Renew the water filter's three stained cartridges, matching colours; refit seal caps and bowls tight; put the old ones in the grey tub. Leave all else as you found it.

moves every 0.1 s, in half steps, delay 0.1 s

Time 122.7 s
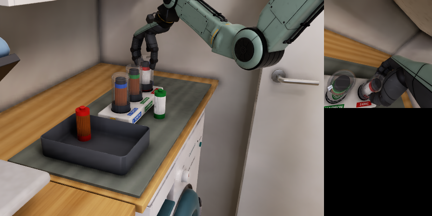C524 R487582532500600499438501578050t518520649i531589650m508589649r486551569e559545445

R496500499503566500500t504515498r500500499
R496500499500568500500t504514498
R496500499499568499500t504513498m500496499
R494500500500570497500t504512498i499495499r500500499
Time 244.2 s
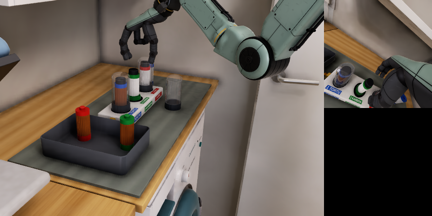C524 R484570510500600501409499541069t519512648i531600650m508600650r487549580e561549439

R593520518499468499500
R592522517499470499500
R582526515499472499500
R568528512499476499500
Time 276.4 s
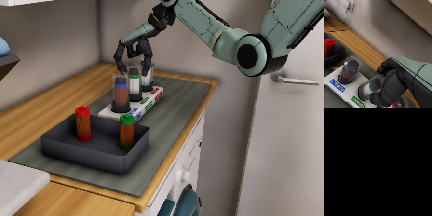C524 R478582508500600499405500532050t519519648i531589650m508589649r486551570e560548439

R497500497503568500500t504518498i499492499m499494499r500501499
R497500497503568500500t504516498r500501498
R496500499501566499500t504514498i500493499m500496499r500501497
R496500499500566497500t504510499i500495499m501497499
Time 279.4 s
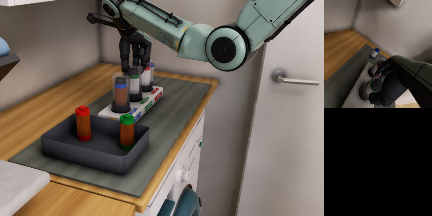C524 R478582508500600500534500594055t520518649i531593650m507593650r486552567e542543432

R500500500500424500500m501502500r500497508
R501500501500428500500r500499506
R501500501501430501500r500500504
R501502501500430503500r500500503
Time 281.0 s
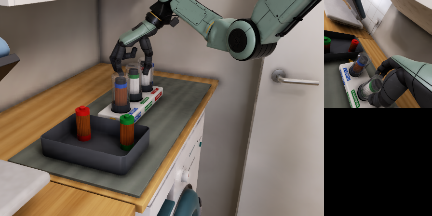C524 R478583508500600501404500472062t520516649i531597650m509597650r486548580e555539452

R500498500499434499500
R501498499499440499500
R500498500499446499500
R500498500500454500500
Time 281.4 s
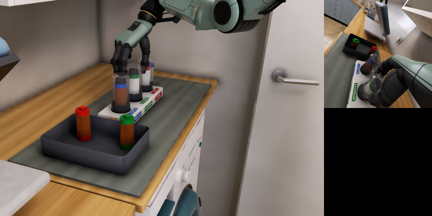C524 R478583508500600500431500428062t520516649i531597650m509597650r486548580e546525464

R500498500500466500500
R500498500500482500500
hold
hold
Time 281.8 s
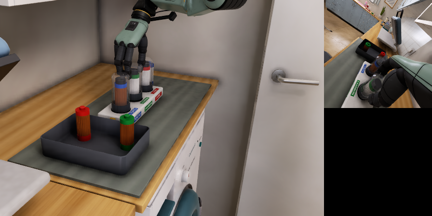C524 R478582508500600500452500413062t520516649i531597650m509597650r486548580e539513469

Rt500501500i500499500m500499500
Rt500504500i500496500m500496500
Rt500505500i500495500m500495500
Rt500505500i500495500m500495500
Rt500504500i500496500m500496500
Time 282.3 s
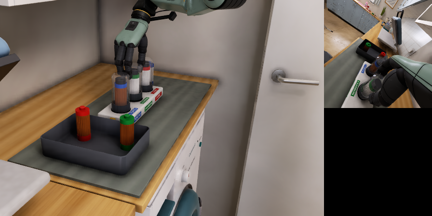C524 R478582508500600500452500413054t520519649i531592650m509593650r486548580e539513469

Ri500498499m500499499
Rt501512498i499495499m499496499r500501497
Rt501520496i499491498m499492497r500500496
Rt501522496i499490499m500491498
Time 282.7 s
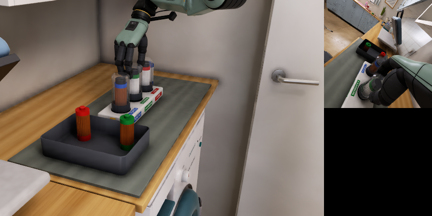C524 R478582508500600500451500413049t520522649i531590650m508589649r486549577e539513469

R499500499500512500500t502522496i499488498m500490498r500500497
R499500499500526500500t502519496m500491498r500500497
R500500497500540500500t501517497i499490499m500493499r500500497
R500500497500552500500t501514498i499492499m500494499r500501497
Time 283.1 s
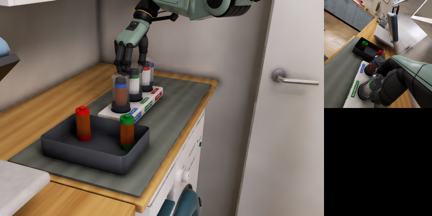C524 R478582508500600500440500420048t519522649i531590650m508589649r486548573e542518467

R500500500500556500500t501512498i499494499m500496499r500501497
R500502500500562500500t502510498i499496499m500497499r500501497
R499502499500570500500t502508499i499497499m500498499r500501497
R500500497500574500500
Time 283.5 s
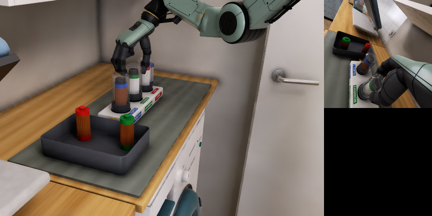C524 R478583508500600500411500454049t519520648i531589650m508588649r486550570e550532458

R500500497501576501500t502512499i499495500m500497500r500501499
R499500499501578501500t503517498i499493499m500494499r500501500
R499500499500578500500t503518497i499492499
R497500497500574500500t503515498i500493499m500495499r500501499
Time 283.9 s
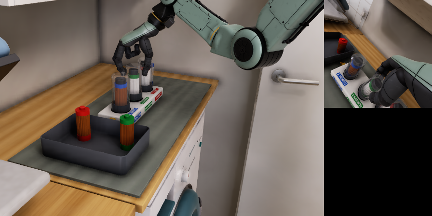C524 R478583508500600499401500511049t519521649i530589650m508588649r486551568e558545445

R497500497503570500500t503512498i500495499m500496499
R497500497501568499500t503511499m500497499
R497500497501568499500t504509499i499496499
R497500497501568499500m500497499
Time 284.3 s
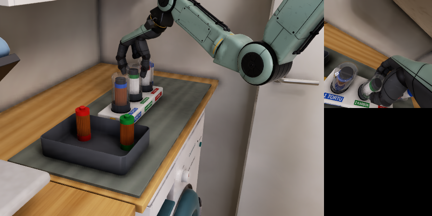C524 R478583508500600499424500565049t518521649i531589650m508589649r486552567e561551432

R497500497501568499500
R496500499501568499500t504512498m500496499
R496500499501568499500t504513498i499494499m500495499
R496500499501570499500t504514498
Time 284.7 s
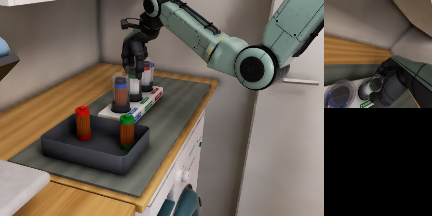C524 R479583508499600500461500592049t518521648i530590650m508589649r486552567e558551429

R496500499500572497500t504514498i499493499m500494499
R494498500500574497500
R494498500500578497500
R494498500500578497500m500495499
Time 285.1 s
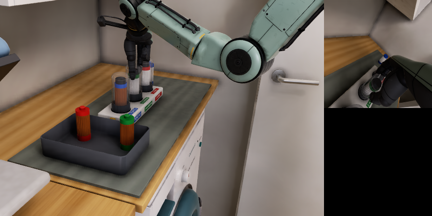C524 R479583508499600500515500599049t519521648i530589650m508589649r486552567e549547429

R494498500500570497500
R494500500500552497500
R494500500499532499500t504513499
R496498501499514499500
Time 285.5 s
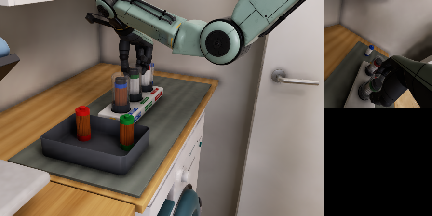C524 R479583508500600501558500582049t518521648i530590650m508589650r486552567e537539434

Rt505512499
Rt505511499i500494500
Rt505510499m500495499
R499500501500500500500
Rt504510499i499494499
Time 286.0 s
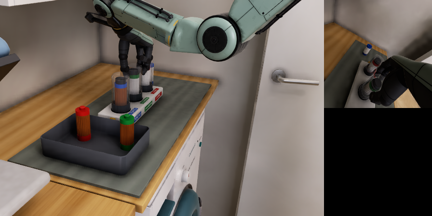C524 R479583508500600500561500580049t519521649i531590650m508589650r486552567e535537435

Rm500496499
hold
Rt502506499i500497499m500498499
R496500501500496500500t500501500i500499500m500499500
R493500501500494500500t500499500i500501500m500501500
